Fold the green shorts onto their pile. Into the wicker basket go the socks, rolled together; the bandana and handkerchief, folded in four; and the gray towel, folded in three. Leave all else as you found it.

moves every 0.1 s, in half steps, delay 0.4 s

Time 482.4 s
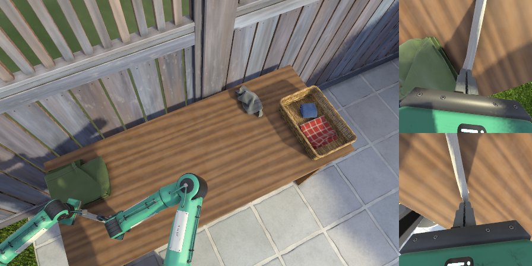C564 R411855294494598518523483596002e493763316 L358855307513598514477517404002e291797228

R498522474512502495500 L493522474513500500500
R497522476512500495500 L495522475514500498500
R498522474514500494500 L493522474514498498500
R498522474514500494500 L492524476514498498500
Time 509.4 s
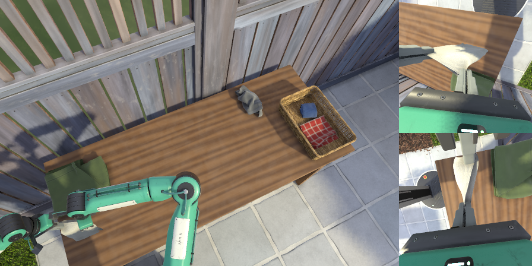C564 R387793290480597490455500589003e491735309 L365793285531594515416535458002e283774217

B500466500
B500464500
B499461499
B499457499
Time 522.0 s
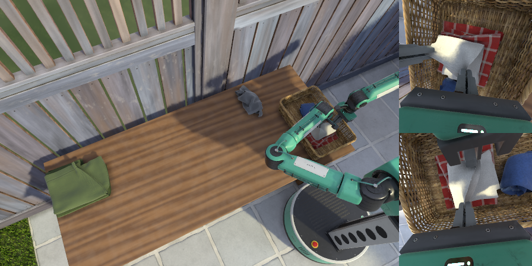C564 R693859443481597485455505589003e786766472 L671859438527596509415528456002e591806367

R490518515495500497500e484516501 L491518518493500501500
R493520514495500497500 L489522517493500501500
R493522514495500497500 L490522515494500499500
R492524512495500497500 L493522514496500500500
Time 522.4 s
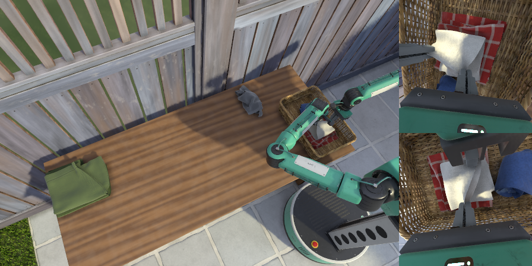C564 R691862447482597482456508589003e785769473 L669862442528596505415527455002e593807368

R493524510496500498500 L492524512496500500500
R495522509496500498500 L493524510e509504509
R496516507 L495518506498500499500
R498510504 L498508504
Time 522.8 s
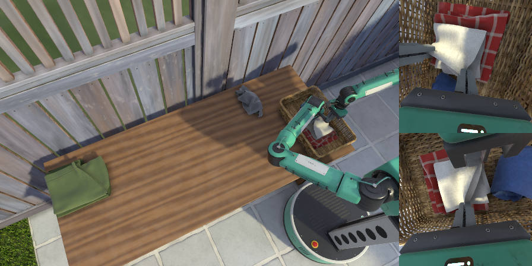C564 R689868450484596478456513589003e782775473 L667868447528596500415525453002e596810372

L500504500
hold
hold
hold
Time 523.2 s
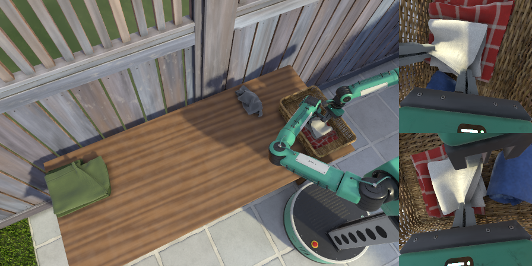C564 R688872452485596476456515588003e780778473 L666872449529596498415525453002e597811373

R498498504500500500510 L496498498500500500510
R496498507500500500520 L493496496500500500514
R495498509 L492496494
R495498511500500500509 L495496493500500500506
R495496509 L494496495
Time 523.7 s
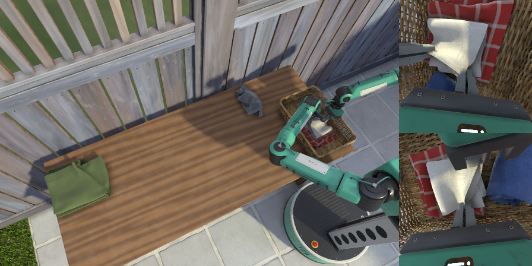C564 R688872453485596476456515588004e780778473 L665872449529596498415525453005e597811373

R496496507 L494496495
R498496504 L497496496
R500496500
L501496498
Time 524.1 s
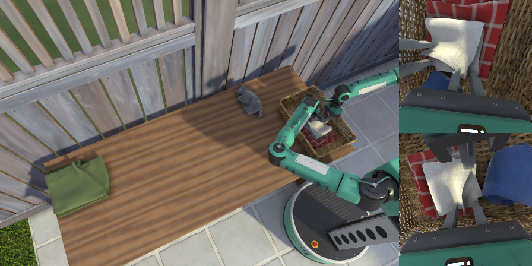C564 R686872455485596476456516588032e779779473 L664872448529596498415525453022e596811371

hold
hold
hold
hold
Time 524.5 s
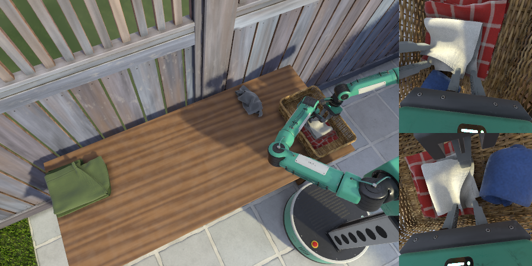C564 R686871456485596476456516588032e779779473 L663871448529596498415525453022e596810371

R501490498 L501490498
R500480500 L499480497
R500466500 L497466496
R502454501e503474499 L496456496500500500503
R502446501 L494446495
R503444499 L490442493
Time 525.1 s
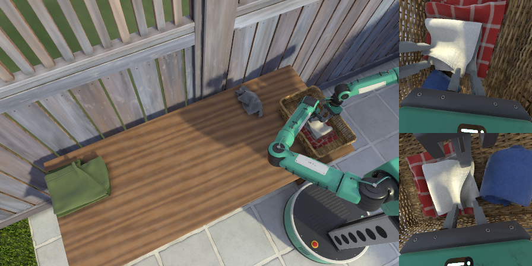C564 R686870456485596476456516588032e780778473 L663869447529596498415525453022e595810371

R505444498 L485444490
R507446499 L481446488500500500506
R513450497e511470496 L479448489
R517450497500500500503e520472497 L475452487
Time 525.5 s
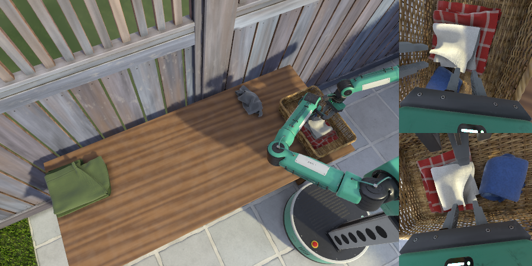C564 R686859456485596476456516588032e782772473 L661859447529596498415525453025e593805370

R524454497e524478497 L470454485
R530458493500500500503 L465458485500500500504
R535458493 L461458485
R537460494 L462460483e484474478
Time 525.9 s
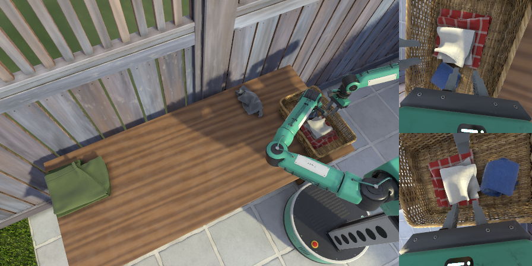C564 R688848456485596476456515589033e786765472 L657848444529596498415525453031e590800367

R537460494 L463460484
R535460493500500500503 L463460485499500502504
R535462493 L463462485
R531464496 L467466486
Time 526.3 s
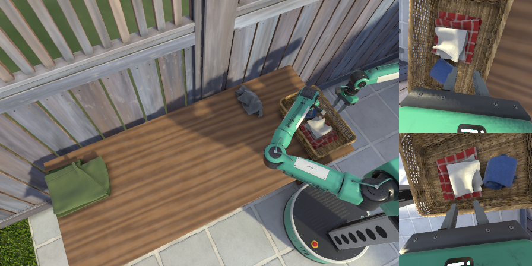C564 R695840455485596476456515589036e794761471 L649840441530596499416525453035e586795362

R524474497e519488494 L475474487
R516482495e509490496 L484482492
R508490497e501496498 L491490495
hold
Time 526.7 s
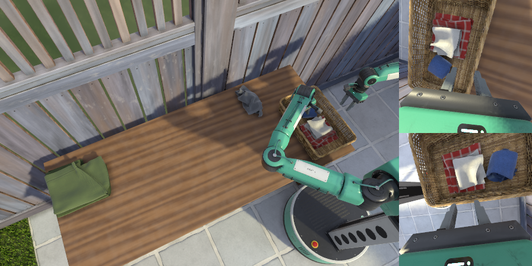C564 R702832454485596476456515589039e802758469 L641832438529596498415525453039e583791357

hold
hold
hold
hold
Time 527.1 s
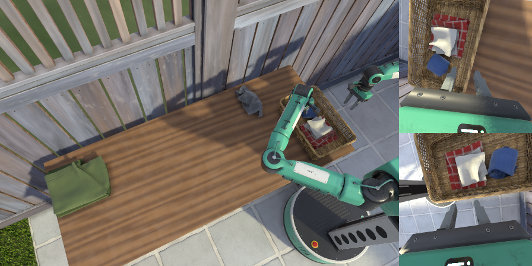C564 R704830454485596476456515589039e804756469 L638830438529596498415525453039e582790355

L503498499
hold
L503498499
hold
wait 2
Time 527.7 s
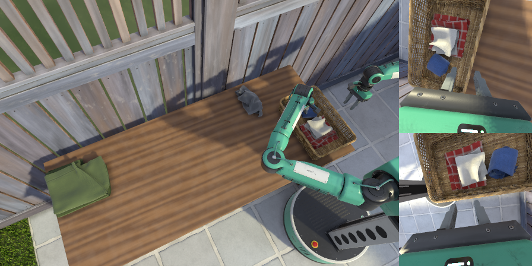C564 R704830454485596476456515589039e804756469 L638830438529596498415525453039e582790355

R499504497
R496512496503500499495
R490518493504498500500
R489524490504498500496
R488526489504500500500
R487526491506500501497
R488526492506500501500
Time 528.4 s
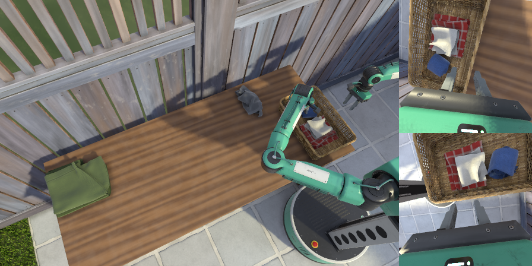C564 R704831454485596477456515589034e803757469 L639830438529596498415525453039e583790356

R489526490506500501496e476504503
R488526489504500500500e471502503
R487526491504500500496
R487526491506500501500
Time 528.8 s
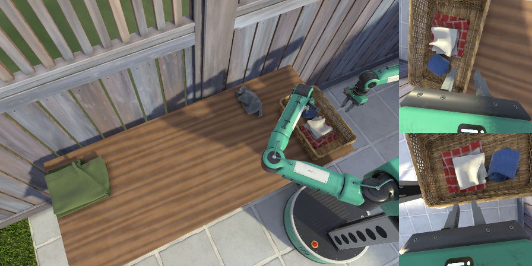C564 R700837452485597481456511589027e798759470 L639830438529596498415525453039e583790356

R488526492506500501496
R488526492506500501500
R487526491504500500497
R488526489504500500500
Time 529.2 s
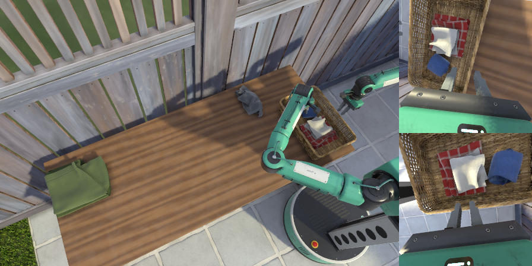C564 R698843451485598483455508589019e794759471 L639830438529596498415525453039e583790356

R487526491506498501497
R488526492506498501500
R490526493504500500500e470510501
R492528494e475510501
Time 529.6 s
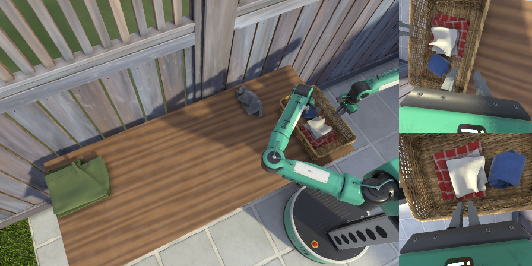C564 R694849449485598488455504589012e788761471 L639830438529596498415525453039e583790356

R493528496502500501500
R494528499
R494530499502500501491
R496530500
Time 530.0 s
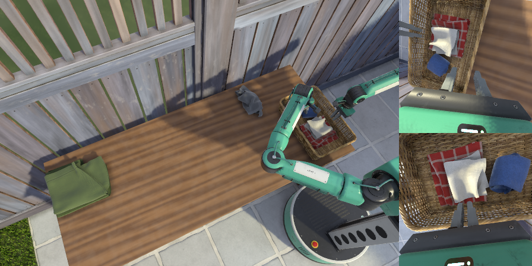C564 R692855447485599491455501589009e783763472 L638830438529596498415525453039e583790356

R496528500
R495526506
R492522512
R492520516
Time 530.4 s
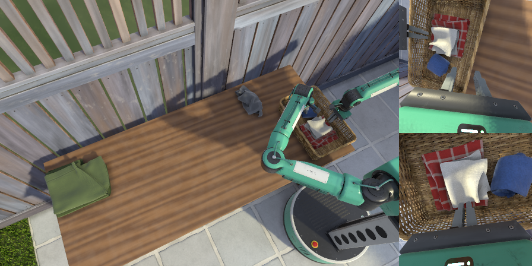C564 R690862447485599492455500589000e780767472 L638830438529596498415525453039e583790356

R489516521
R488516523e487512500
R488514523
R488514523500500500500
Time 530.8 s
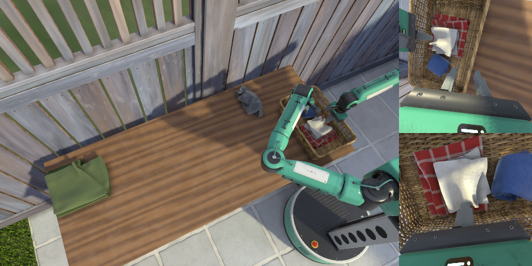C564 R688868449485599492455500589000e777771472 L638830438529596498415525453039e583790356

R491514522
R493512519
R495508513
hold
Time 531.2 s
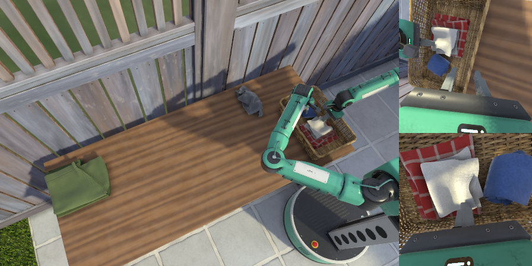C564 R685871454485599492455500589000e775773472 L638830438529596498415525453039e583790356

R500500500
hold
hold
hold
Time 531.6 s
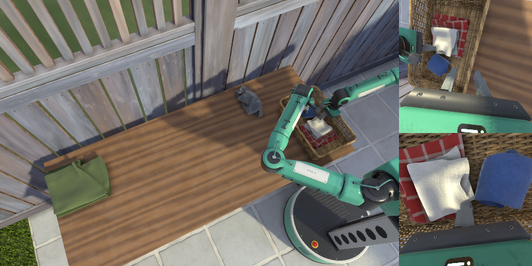C564 R684874458485599492455501589000e774775473 L638830438529596498415525453039e583790355

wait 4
R502500501
R502504501
R502506501
R503506499
R503506499502502501500
R503506499
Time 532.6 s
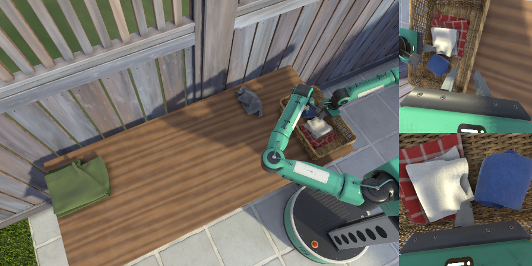C564 R684874458485599492455500589000e774776473 L638830438529596498415525453039e583790355

R503504499
hold
R501498498
hold
